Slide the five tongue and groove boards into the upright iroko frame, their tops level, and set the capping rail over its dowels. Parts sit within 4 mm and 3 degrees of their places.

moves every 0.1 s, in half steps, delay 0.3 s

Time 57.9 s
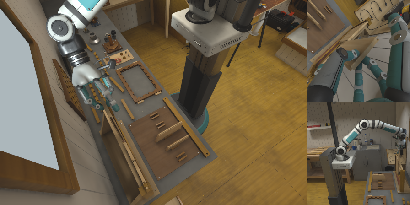C557 R454616323533579449414502448008t500489646i589471645m507510646r493510645l411471645e507533419

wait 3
R501496504t500533472m502475486r500477487
hold
hold
R501500504
R500518503500500497500
R501542501
R501570501499500499500
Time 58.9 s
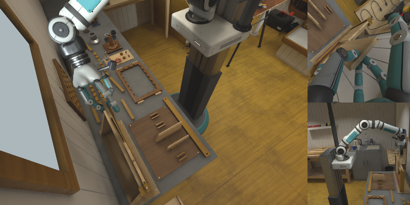C557 R454617323533579449414502448008t500489646i589471645m507510646r493510645l411471645e507534419

R503588503m503475487r499477487
R501596504
R501596504
R501598504
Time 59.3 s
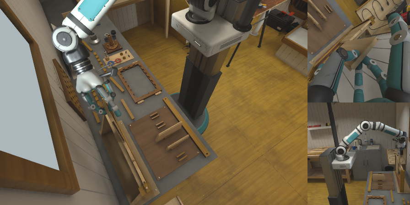C557 R455629323534579449415503448008t500489646i589471645m507510646r493510645l411471645e503539416

R501598504
R501596504
R501590504
R501570504r498477488
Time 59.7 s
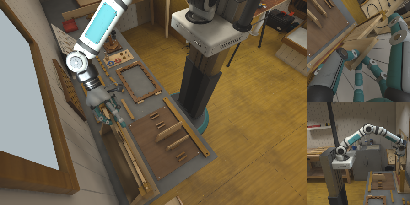C557 R455650323534579449415503448008t500489646i589471645m507510646r492510645l411471645e498549412

R500546503
R500526503
R503516503
R503508503
